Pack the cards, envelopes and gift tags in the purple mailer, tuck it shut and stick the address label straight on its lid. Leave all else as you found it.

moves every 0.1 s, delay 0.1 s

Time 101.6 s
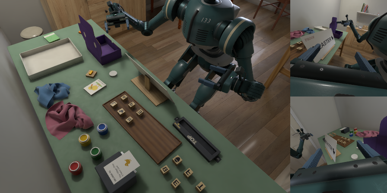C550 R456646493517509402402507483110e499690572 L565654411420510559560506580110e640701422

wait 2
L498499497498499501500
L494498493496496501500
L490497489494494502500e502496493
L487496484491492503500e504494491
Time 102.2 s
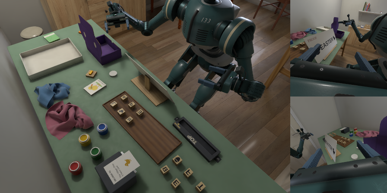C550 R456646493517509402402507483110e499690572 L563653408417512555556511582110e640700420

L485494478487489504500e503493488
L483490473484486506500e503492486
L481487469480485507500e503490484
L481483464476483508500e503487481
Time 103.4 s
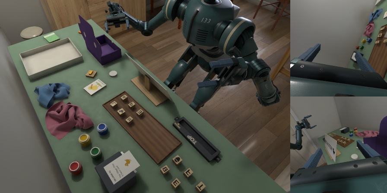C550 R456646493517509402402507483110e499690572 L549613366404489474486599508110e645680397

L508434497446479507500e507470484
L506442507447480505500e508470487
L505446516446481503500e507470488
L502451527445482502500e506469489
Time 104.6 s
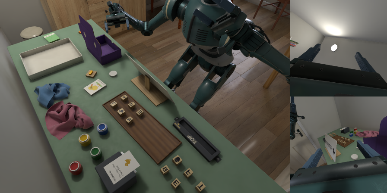C550 R456646493517509402402507483110e499690572 L544572406415455527522423440110e654638386

L484544527445494490500e501470503
L486548517447495490500
L489549506449496489500
L492549496451496487500
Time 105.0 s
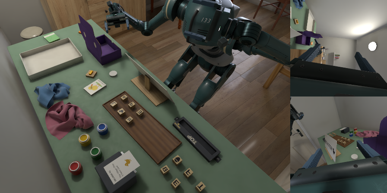C550 R456646494517509402402507483110e499690572 L536594416408503538507403524110e656622388

L496545487454496487500
L500541480458497487500e501476508
L502536475462497487500e500480507
L505530472465497487500e500480508
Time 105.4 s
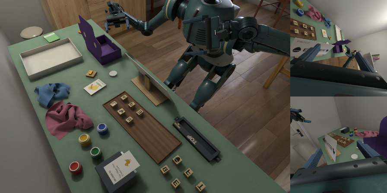C550 R456646494517509402402507483110e499690572 L535609410410537523490431572110e656613390

L507523472468497487500e500479509
L508517472472497488500e500482508
L508513473476497489500e499485507
L508509476480497491500e500487507
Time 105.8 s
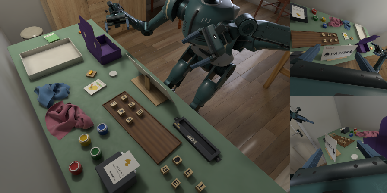C550 R456646493517509402402507483110e499690572 L539619397419559495476476594110e656604394

L508506480483497492500e500489506
L507504484487498494500
L505503489491498495500
L503501493495499497500
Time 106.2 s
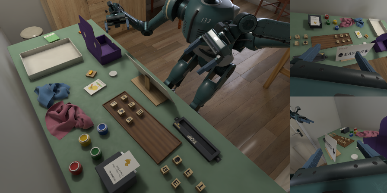C550 R456646493517509402402507483110e499690572 L542621390426564480472498596110e656601396

L501500497
L500500499499500500500
hold
hold
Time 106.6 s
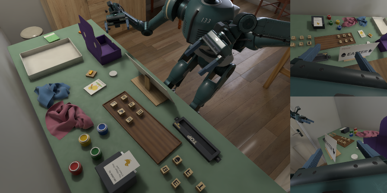C550 R456646493517509402402507483110e499690572 L542621389427564478472500596110e656600396

R499497478505505499500
R498494456511511497496
R499492446513513497500
R498493447513513497500e469476485
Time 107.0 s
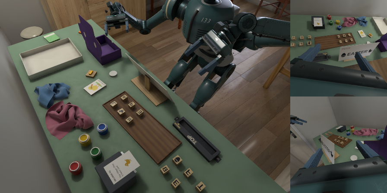C550 R456644479506521402401512496106e492685571 L542621389427564478471500596110e656600397

R498493447513513497500e466475474
R498492447513514497497e466474464
R498492447513514497500e468473454
R497493449513514497500e473473447
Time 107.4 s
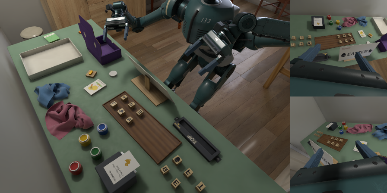C550 R455641457490539409403514517103e478674557 L542621389427564478471500596110e656600397

R494499454513514497500
R490506460513514497497
R484515468514514496500
R478523475514513496500
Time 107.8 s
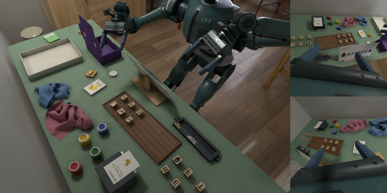C550 R453642441477554419408514536100e473667541 L542621389427564478471500596110e656600396

R472532484513513497500
R468540491513513497500
R466544495514514497500
R465545496514514497497
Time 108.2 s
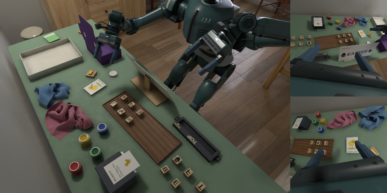C550 R441656435466570437417509555100e472662530 L542621389427564478472500596110e656600396

R465545496513513497500
R467543497512512497500
R479528499508508498500
hold
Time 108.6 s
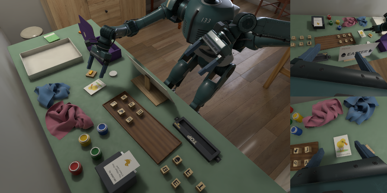C550 R426675433460582459429501570097e474660520 L542621389427564478472500596110e656600396

hold
R500500500
hold
hold
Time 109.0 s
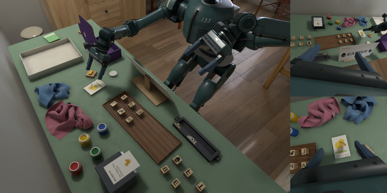C550 R426675433460582459429500571097e474660520 L542621389427564478472500596110e656600396

hold
R495516495500501500500
R491531491500501500497
R489538489501501500500
R489534489500501500500
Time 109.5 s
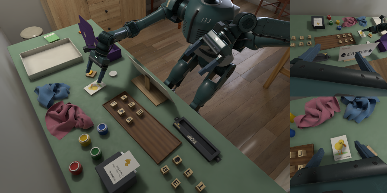C550 R424681431459582460430500571096e475662519 L542621389427564478472500596110e656600396

R492528492
R494522494
R495516495
R496514496
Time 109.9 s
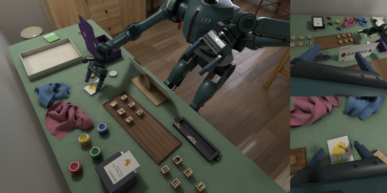C550 R421693428459582460430500572094e477664515 L542621389427564478472500596110e656600396

R498509498
R499503499
hold
R500500500500500500468
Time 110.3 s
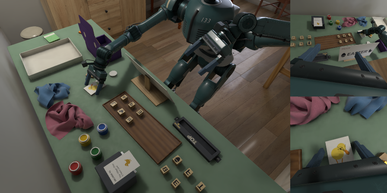C550 R419697426459582460431500572094e478664513 L542621389427564478472500596110e656600396

hold
hold
hold
hold
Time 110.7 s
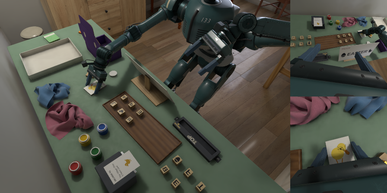C550 R420697426459582460431500572074e478664514 L542621389427564478472500596110e656600396

hold
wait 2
R503478503e498497502
R507456506
R508444508
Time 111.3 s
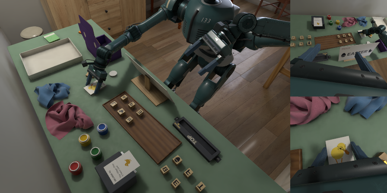C550 R420692427459582460430500572073e477663515 L542621389427564478472500596110e656600396

R508446508
R508446509500501500500
R507446511
R506447512500501500500
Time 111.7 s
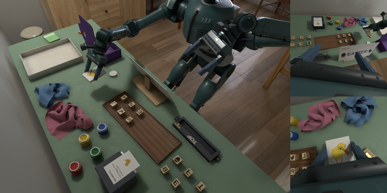C550 R424672430459582460431500572073e474657516 L542621389427564478472500596110e656600396

R506449512
R509454515501501500500
R513460519500501500500
R519469523500501500500
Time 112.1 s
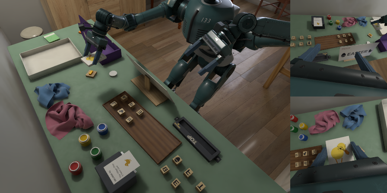C550 R427648437458582461432500573073e471646518 L542621389427564478472500596110e656600396

R525478527500502500500e493493521
R531487530e491490533
R535494534e491488542
R538499537501501499500e493485546
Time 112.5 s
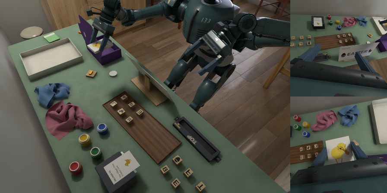C550 R437640447456581461433500575073e468643526 L542621389427564478472500596110e656600396

R539501538e496484547
R534504537e500483544
R526508537e502491542
R515513536500501498500e505502539
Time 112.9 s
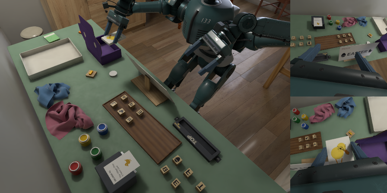C550 R451640463456581462434499575073e466637545 L542621389427564478472500596110e656600396

R503518535e508508539 L500501500
R490520534500501499500e511507543
R480526534501501500500e514509545
R472528534e516512541
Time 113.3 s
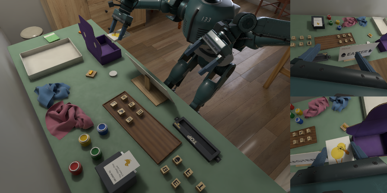C550 R452648479456582463435500576073e470640568 L542621389426564478472500596110e656600396

R469527533500501500500e518510538
R468529533500502500500
R468529533
R468529533500501500500
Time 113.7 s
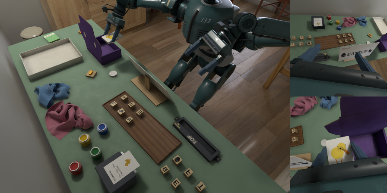C550 R440658491456582464437500577073e476643580 L542621389427564478472500596110e656600397

R469528533500501500500
R469529533
R471527531500501500500
R481517520
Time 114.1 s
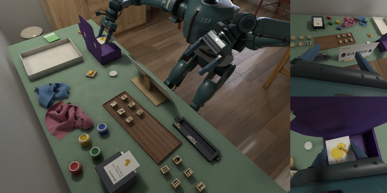C550 R427670505455582464438500578073e483642591 L542621389427564478472500596110e656600396

R493506508
hold
hold
hold
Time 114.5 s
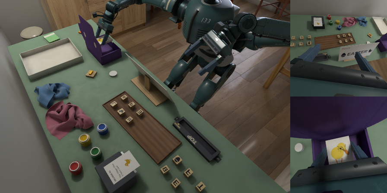C550 R422675510455582465438500579073e485641593 L542621389427564478472500596110e656600396

hold
hold
R500499499
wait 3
R494509496500502500500
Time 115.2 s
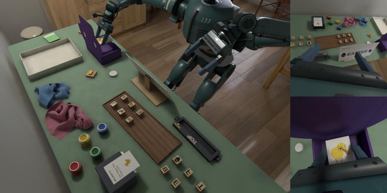C550 R422675510455582465438500579073e485641593 L542621389427564478472500596110e656600396

R488519492500503500500
R489527492
R494529496500501500500
R498532499
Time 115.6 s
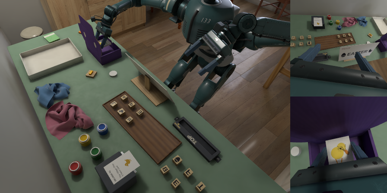C550 R418681507454582466440500580073e483644590 L542621389427564478472500596110e656600396

R500532499
R501525500
R501517500500500500515
R500508501
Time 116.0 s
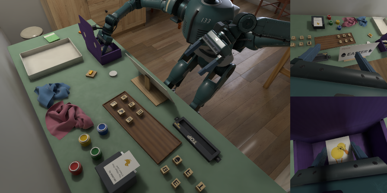C550 R418694507454582466441500580073e483647589 L542621389427564478472500596110e656600396

R500503500
hold
hold
hold
R504478503
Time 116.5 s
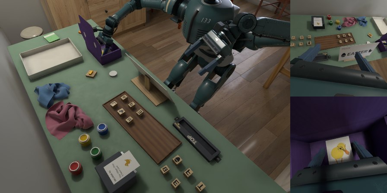C550 R418696507454582466441500581088e483648589 L542621389427564478472500596110e656600396

R508457506
R513448510
R517451512
R514451511
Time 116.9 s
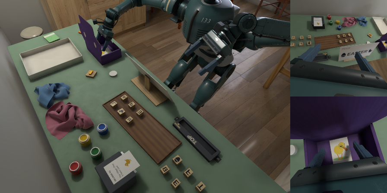C550 R422680510454582466441500581088e486641594 L542621389427564478472500596110e656600396

R509449507500501500500
R503448503
R500450500
R500468500
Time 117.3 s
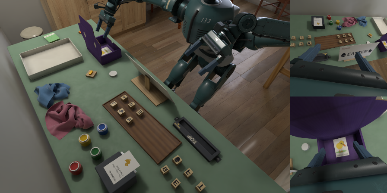C550 R425661513453582466441500581088e486639594 L542621389427564478472500596110e656600396

R500488500
hold
hold
hold
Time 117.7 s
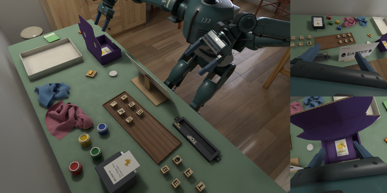C550 R425652513454582466441500581088e483639591 L542621389427564478472500596110e656600396

hold
R499501500
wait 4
B501497500
B501494500
B502490500
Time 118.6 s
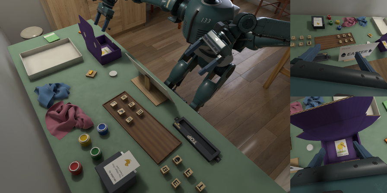C550 R425653513454582466441500581088e483639592 L542621389426564478472500596110e656600397

B502487500
B503483500
B503480499
B504478499
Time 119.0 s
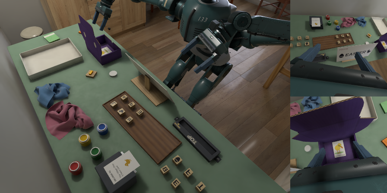C550 R420653517454582466441500581088e478639597 L537621394426564478472500596110e650600402

B504476500
B505473500
B505470500
B506467499
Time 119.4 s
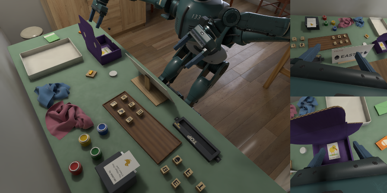C550 R414653524454582466441500581088e472639603 L531621400426564478472500596110e644600407

B506466499
B506464499
B507463500
B507461500
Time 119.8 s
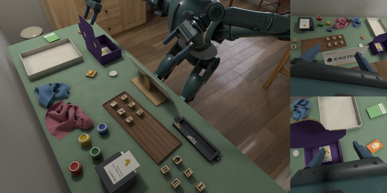C550 R403653534454582466442500581088e462639613 L520621410426564478472500596110e633600417

B507461499
B507460499
B507460499
B507459500
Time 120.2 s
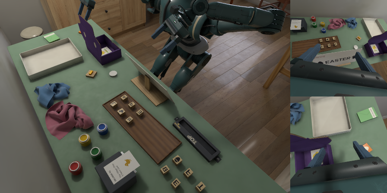C550 R389653548454582466442500581088e446639628 L506621423426564478472500596110e618600432

B507459499
B507460499
B507461499
R500500500 B507462500
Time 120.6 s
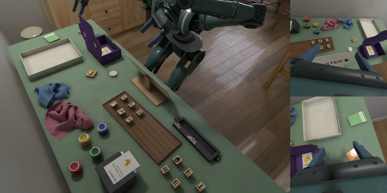C550 R378653559454582466442500581088e437639637 L494621434426564479472500596110e608600441

B507463500
B506464499
B506466499
B505468499
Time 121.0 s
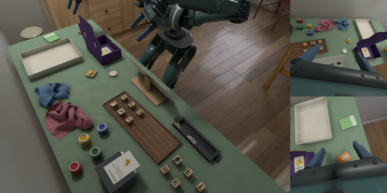C550 R365653571454582467442500581088e423639651 L481621446426564479473500596110e594600454

B505471500
B505473500
B505476500
B504479499
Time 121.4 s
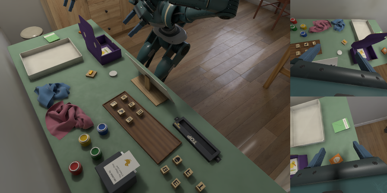C550 R358653579454582466442500581088e417639657 L473621454426564479473500596110e587600460

B503482499
B502484500
B502487500
B502491500
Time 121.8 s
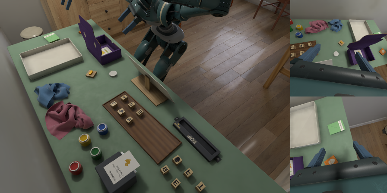C550 R352653585453582467442500582088e411639663 L467621460426564479473500596110e581600466

B501495500
hold
hold
hold
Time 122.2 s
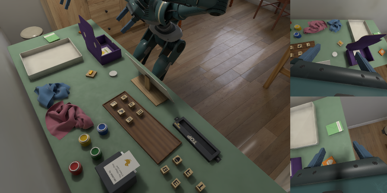C550 R350653587454582467442500582088e409639665 L465621462426564479473500596110e579600468

hold
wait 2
R500505500e500505500 L500505500e500505500
R500513500e500513500 L500513500e500513500
R500521500e500520500 L500521500e500520500
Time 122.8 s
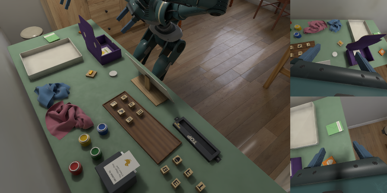C550 R350654587453582467442500582088e409641665 L466623462426564479473500596110e579603468

R500526500e501522501 L500525500e500523499
R500526500e502521502 L500525500e500523499
R500523500e501520501 L500523500e500522500
R500517500e499521499 L500519500e500520501
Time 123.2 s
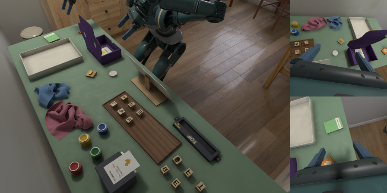C550 R350665587453582467442500582088e410650665 L465633462426564479473500596110e580612467

R500511500e498518498 L500511500e499515501
Le499506501
R500500500 L500500500
hold
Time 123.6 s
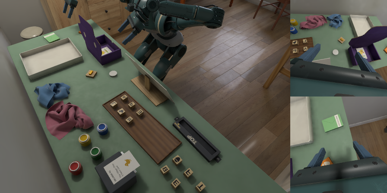C550 R350669587453582467442500582088e409655665 L465637462426564479473500596110e579616468

hold
hold
R492502491500511501503
R484504481500523502505
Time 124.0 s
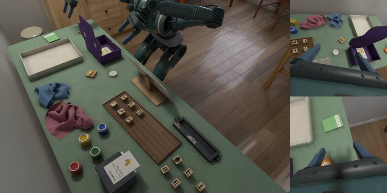C550 R350668587453582467443500582088e408656663 L465637462426564479473500596110e579616468

R481505475500529503500
R482504476501529503500
R482504477501529503500
R482504476500528503504
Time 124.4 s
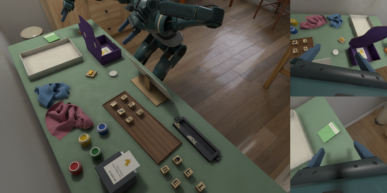C550 R343670578442581486475499597093e399660648 L465637462426564479473500596110e579616468

R483505476500528503500e484496451
R484505477501528503500e487487452
R485504477501528503500e490481451
R485504476501528503505e494479449
